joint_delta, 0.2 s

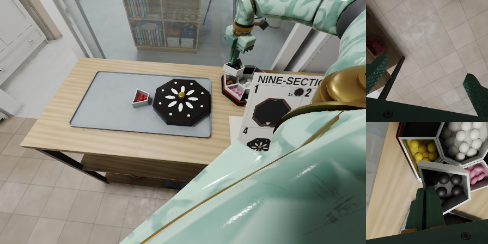R joints 84 80 -87 80 -118 92 73, 438 -574 116, 0 0 -100, -98 18 0, 2. L joints 15 85 -20 130 108 -99 72, 342 384 121, 0 0 -100, 0 100 0, 110. Torso joints 288. Base. Camera 138 -45 549, 40 -34 -85, -65 -76 0

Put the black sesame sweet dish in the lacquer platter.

R486495514389520496558498 L500499500500500499500500 B500500500
